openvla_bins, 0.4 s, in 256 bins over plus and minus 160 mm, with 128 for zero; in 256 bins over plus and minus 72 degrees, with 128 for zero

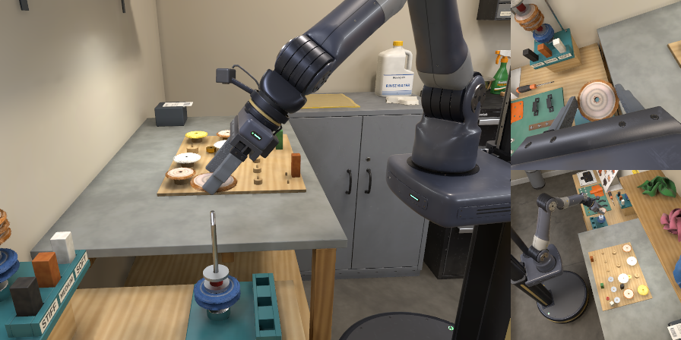R -69 8 661, -63 73 25, -5 -37 93, 73. Base. Camera 1302, -2 -93 -36

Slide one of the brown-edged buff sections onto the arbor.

130 148 94 128 125 127 145 128 128 128
